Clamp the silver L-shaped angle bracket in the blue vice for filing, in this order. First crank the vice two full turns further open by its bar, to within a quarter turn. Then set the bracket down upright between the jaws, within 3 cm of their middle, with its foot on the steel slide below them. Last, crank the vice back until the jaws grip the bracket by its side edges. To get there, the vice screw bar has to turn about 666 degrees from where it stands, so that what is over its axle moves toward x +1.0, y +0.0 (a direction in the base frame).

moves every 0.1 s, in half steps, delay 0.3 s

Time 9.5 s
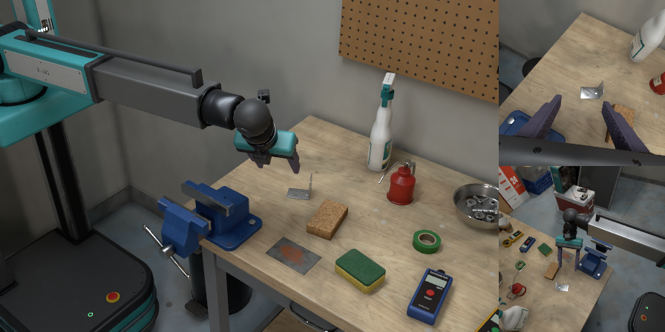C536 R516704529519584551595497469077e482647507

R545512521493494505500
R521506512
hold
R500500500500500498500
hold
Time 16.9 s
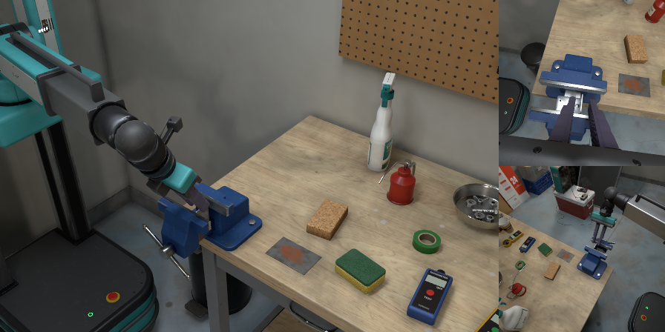C536 R465700490537584541576498435025e424644482

R442492448523512475500
R444496454523512475500
R449500459523514475500
R457514475523514475500
R469528489523512475500
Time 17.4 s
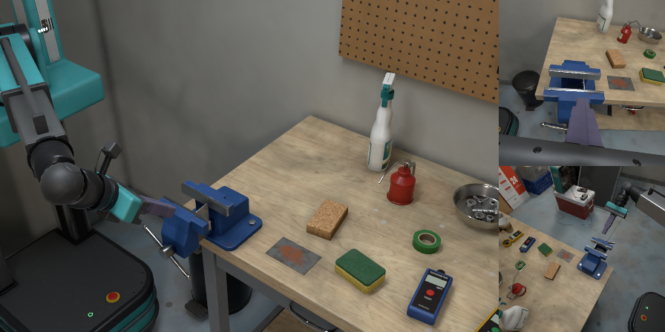C536 R450697477560562551567496426000e398654464

R481544508523512475500
R490554519522512477500
R495550523516510482500
R498538518513506486500
R499522510507504493500
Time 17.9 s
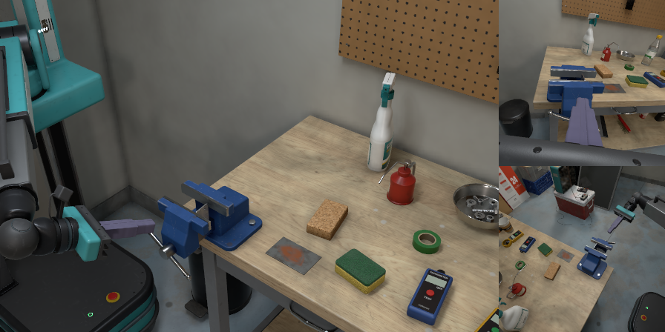C536 R442705476577534554557499418000e380678462

hold
R500500500500500500500
hold
hold
R505504509
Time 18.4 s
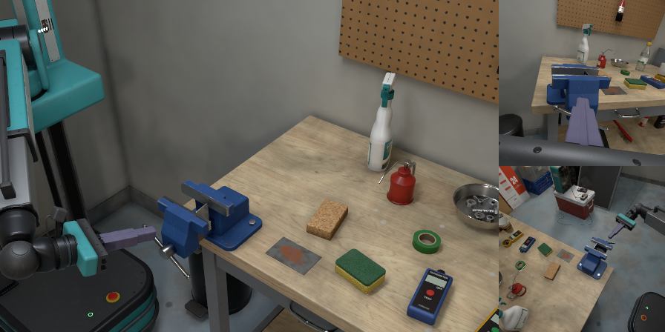C536 R442711479581526553554500416000e377688465

R508510519
R511514523
R511514523
R499516522
R486522522
R478534521
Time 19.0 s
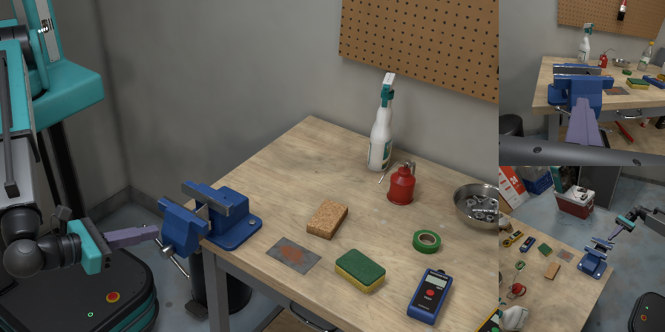C536 R444713483581526553554500416000e379690469

R476548523
R482560516
R494568505
R509576491
R524576477
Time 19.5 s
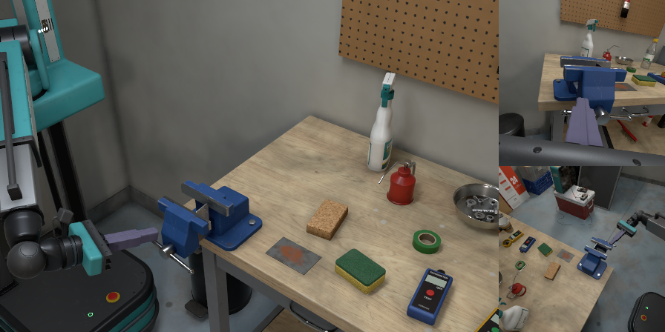C536 R440721488581525552554500416000e375698474

R540560463
R551540456
R557518451
R559496451
R557472451
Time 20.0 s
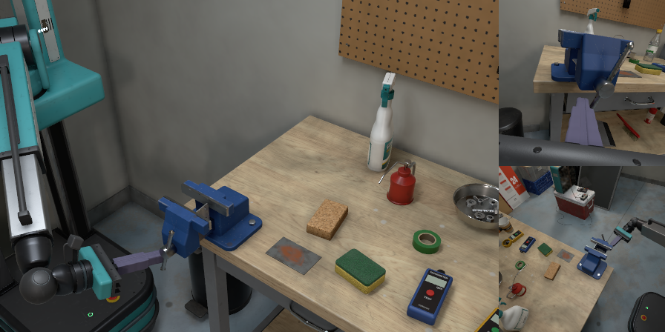C536 R446737483581525553555500416000e383711467

R550450458
R535436472
R519432486
R502426502
R488422515
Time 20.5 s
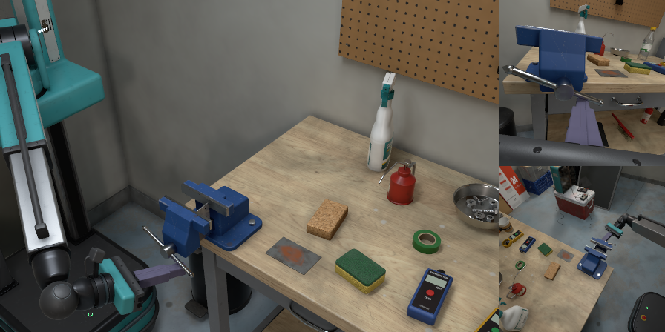C536 R459729472580526553555500417000e393704457

R469428532
R455444543
R447472548
R445494549
R443518551
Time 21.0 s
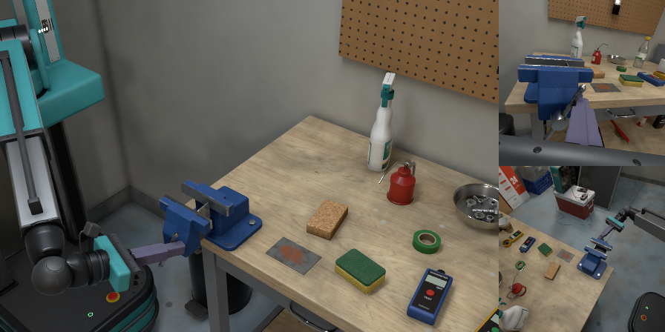C536 R455715476581527552554500416000e388690464

R447538548
R460556535
R476564521
R494572505
R509578493
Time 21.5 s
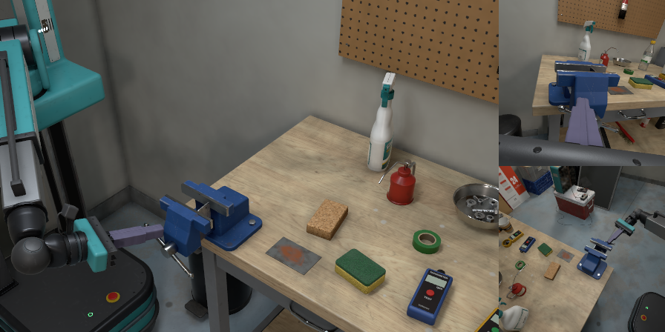C536 R442718488582525552554500416000e377695475

R527574475
R544562461
R553542454
R555520451
R557492451
